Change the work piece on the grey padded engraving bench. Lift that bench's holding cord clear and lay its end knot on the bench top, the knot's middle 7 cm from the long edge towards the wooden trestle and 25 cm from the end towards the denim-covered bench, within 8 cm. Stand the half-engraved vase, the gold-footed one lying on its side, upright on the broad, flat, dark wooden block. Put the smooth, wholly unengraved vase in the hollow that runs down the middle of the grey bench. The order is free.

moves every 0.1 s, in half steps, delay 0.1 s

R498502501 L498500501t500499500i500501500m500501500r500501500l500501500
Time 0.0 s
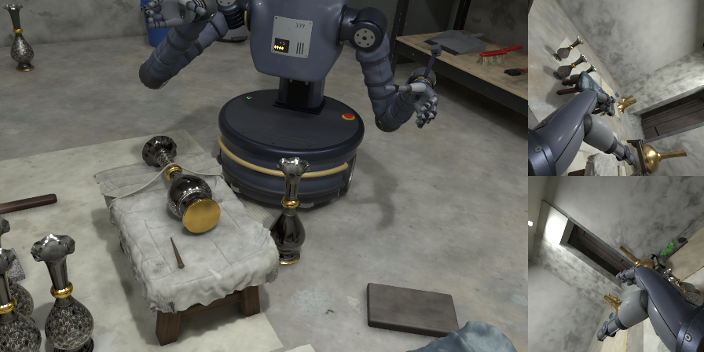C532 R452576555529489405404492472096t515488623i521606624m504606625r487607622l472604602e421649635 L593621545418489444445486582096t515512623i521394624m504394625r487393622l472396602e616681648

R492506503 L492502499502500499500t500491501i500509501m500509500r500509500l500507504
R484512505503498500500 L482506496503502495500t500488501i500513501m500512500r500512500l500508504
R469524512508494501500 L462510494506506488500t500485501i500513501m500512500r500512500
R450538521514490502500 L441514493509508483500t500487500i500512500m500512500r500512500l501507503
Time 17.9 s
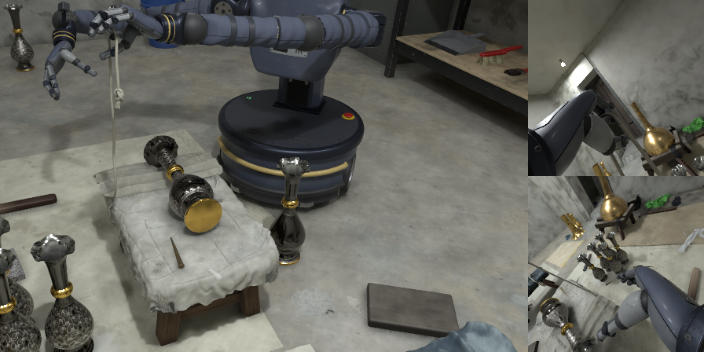C532 R374640592568554451432524431096t515488623i521606624m504606625r487607622l472604602e399627698 L415590514435549442545586523004t515483624i520464570m505464571r488422622l473420609e529596581

L490596500498504481500
L489598506498504481500
L491598507498504481500
L493594508499504483500
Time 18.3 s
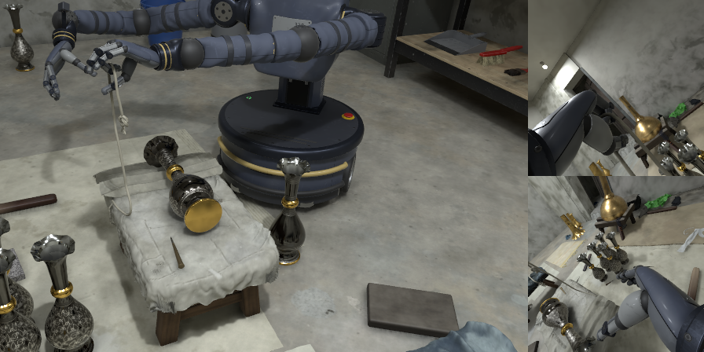C532 R374640592568554451432524431096t515488623i521606624m504606625r487607622l472604602e399627698 L413611516441557443558579520004t515483624i520464570m505464571r488422622l473420609e528603581

L496592508499504483500
L499588508500502484500
L503584508502500486500
L507580505502500486500
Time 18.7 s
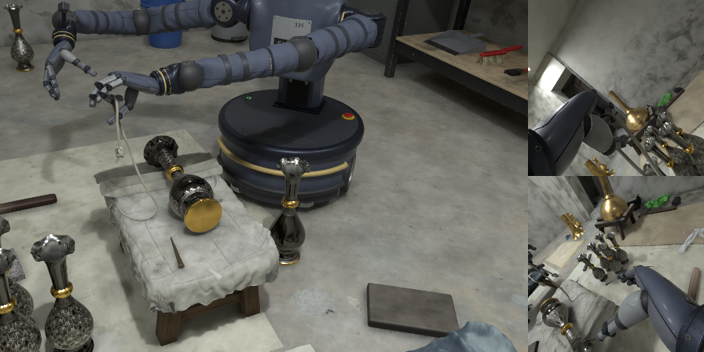C532 R374640592568554451432524431096t515488623i521606624m504606625r487607622l472604602e399627698 L414630518447563444567572518004t515483624i520464570m505464571r488422622l473420609e528610581

L509576505503498488500e512530496
L513572507505498491500e517532489
L518566506507496492500e519526485
L522562506507496492500e522524483
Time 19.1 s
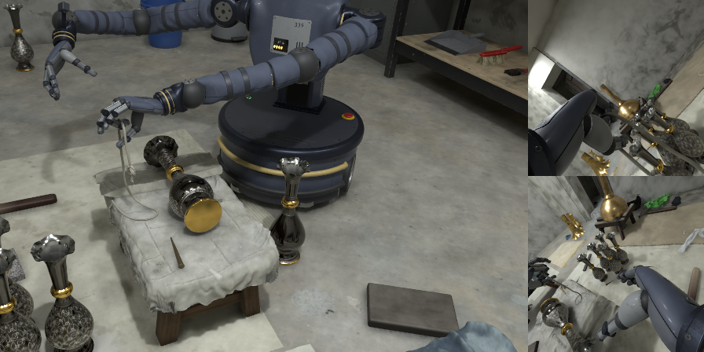C532 R374640592568554451432524431096t515488623i521606624m504606625r487607622l472604602e399627698 L417646519453569445572566522004t515483624i520464570m505464571r488422622l473420609e531617579

L523558507508496494500e529532485
L528556503509494495500
L529554505508494497500
L528552506506494495500
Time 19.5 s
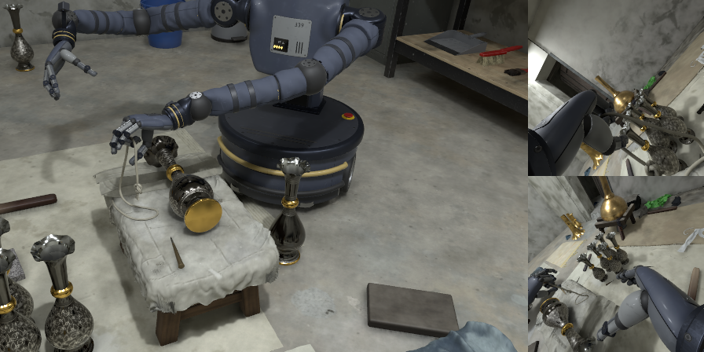C532 R374640592568554451432524431096t515488623i521606624m504606625r487607622l472604602e399627698 L424659521459574447573561529004t515483624i520464570m505464571r488422622l473420609e537624576

L526548505506494495500
L521542504508494497500
L514528502
L508518501
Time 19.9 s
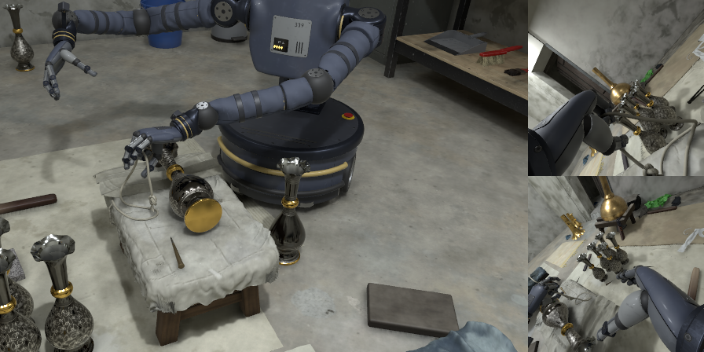C532 R374640592568554451432524431096t515488623i521606624m504606625r487607622l472604602e399627698 L428666522462577449573559534004t515483624i520464570m505464571r488422622l473420609e541628575

L504510499502500499500
hold
hold
hold
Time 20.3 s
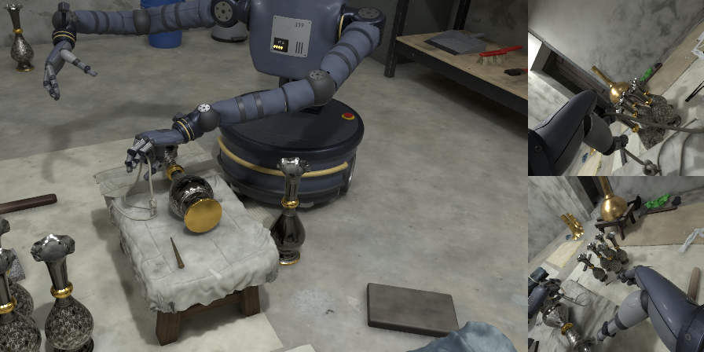C532 R374640592568554451432524431096t515488623i521606624m504606625r487607622l472604602e399627698 L429667522462577449574558534004t515483624i520464570m505464571r488422622l473420609e541629575

hold
hold
hold
L498504497
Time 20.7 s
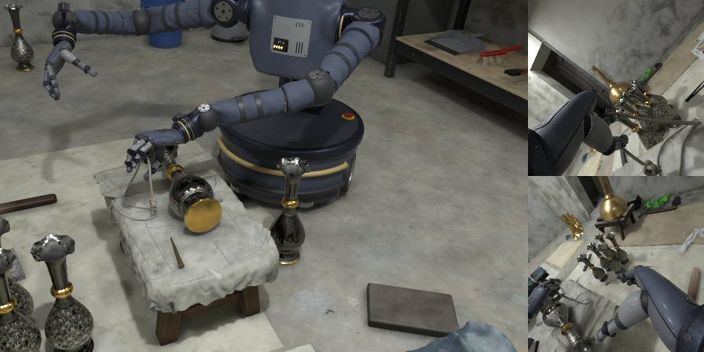C532 R374640592568554451432524431096t515488623i521606624m504606625r487607622l472604602e399627698 L429667522462577449574558534004t515483624i520464570m505464571r488422622l473420609e541629575

hold
hold
hold
hold
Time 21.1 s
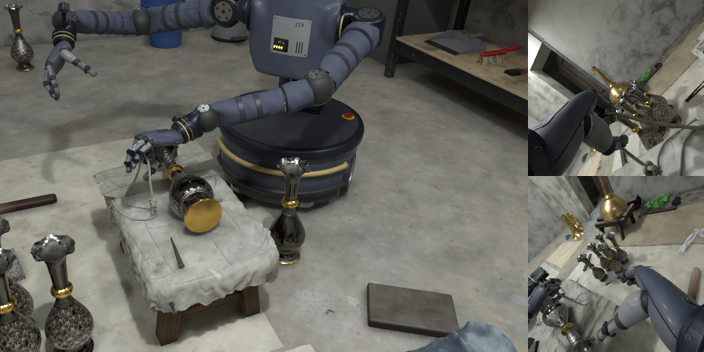C532 R374640592568554451432524431096t515488623i521606624m504606625r487607622l472604602e399627698 L429667522462577449574558534004t515483624i520464570m505464571r488422622l473420609e541629575

hold
hold
hold
hold
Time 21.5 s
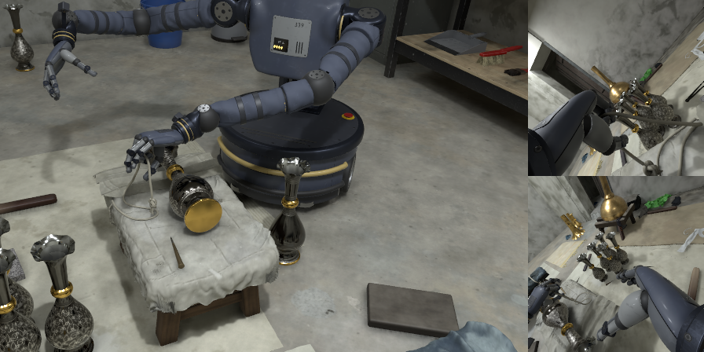C532 R374640592568554451432524431096t515488623i521606624m504606625r487607622l472604602e399627698 L429667522462577449574558534004t515483624i520464570m505464571r488422622l473420609e541629575

hold
hold
hold
hold
L500502497
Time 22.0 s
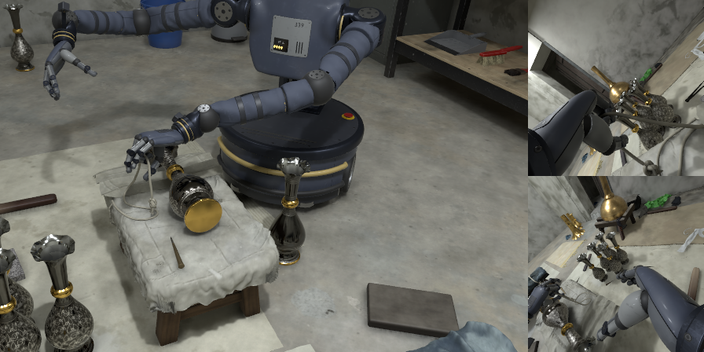C532 R374640592568554451432524431096t515488623i521606624m504606625r487607622l472604602e399627698 L429667522462577449574558534004t515483624i520464570m505464571r488422622l473420609e541629575

L501504492501498502500
L505504484
L507506479502500503500
L509508473504498505500
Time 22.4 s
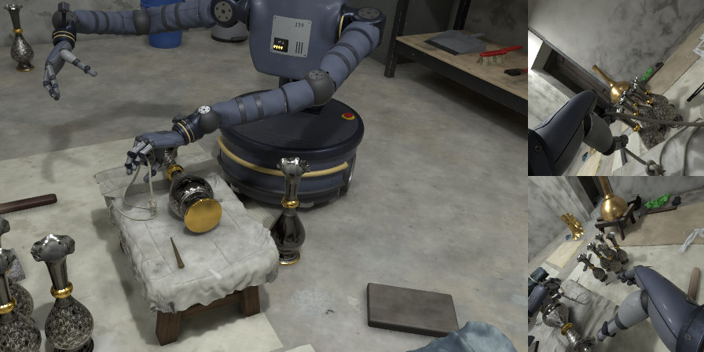C532 R374640592568554451432524431096t515488623i521606624m504606625r487607622l472604602e399627698 L430667519461577450573559535004t515483624i520464570m505464571r488422622l473420609e541629575

L508510468504498505500
L510508467504498505500
L510508467504498505500
L509510470502498503500
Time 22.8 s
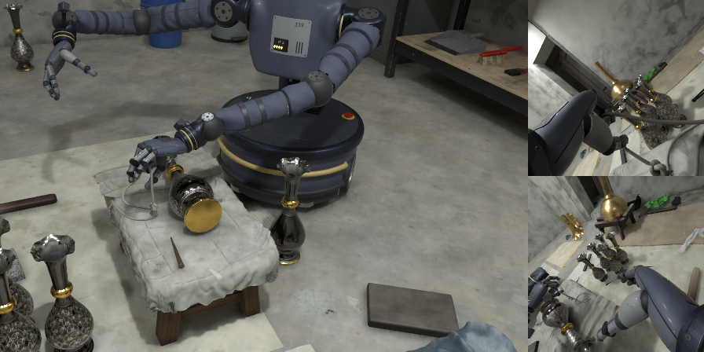C532 R374640592568554451432524431096t515488623i521606624m504606625r487607622l472604602e399627698 L432669511459577451569561538004t515483624i520464570m505464571r488422622l473420609e540630576

L506512475502498503500
L504516482
L503522488501500502500
L501524494
